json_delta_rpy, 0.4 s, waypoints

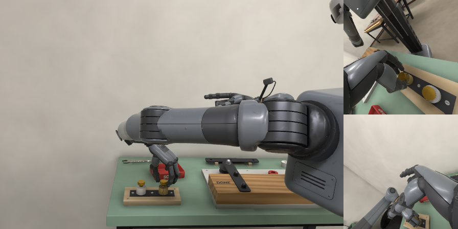R 483 66 357, 37 91 -16, 93 -37 0, 71, tips 17 -13 122, 29 105 124, 6 44 75, -13 40 67. L 555 205 72, 2 -3 -100, 87 49 0, 30, tips 17 -24 123, 26 -70 124, 6 -70 125, -13 -41 66. Base. Camera -294 729 571, 82 -52 -25, -53 -85 5

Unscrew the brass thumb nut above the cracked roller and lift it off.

{"right": {"position": {"x": -0.2, "y": -0.2, "z": 0.1}, "rotation": {"roll": 0.0, "pitch": 0.0, "yaw": 0.1}, "thumb": {"thumb_x": 0.0, "thumb_y": 0.3, "thumb_z": 0.1}, "index": {"index_x": 0.1, "index_y": 0.0, "index_z": 0.0}, "middle": {"middle_x": 0.0, "middle_y": -0.4, "middle_z": 0.2}, "ring": {"ring_x": 0.2, "ring_y": 0.0, "ring_z": -0.1}}, "left": {"position": {"x": 1.2, "y": -1.1, "z": 0.3}, "rotation": {"roll": 1.9, "pitch": 0.1, "yaw": -50.3}, "grip": 0.32, "thumb": {"thumb_x": 0.1, "thumb_y": 0.1, "thumb_z": 0.0}, "index": {"index_x": 0.0, "index_y": -0.2, "index_z": 0.1}, "middle": {"middle_x": 0.0, "middle_y": -0.1, "middle_z": -0.4}, "ring": {"ring_x": -0.2, "ring_y": -0.1, "ring_z": -0.5}}}
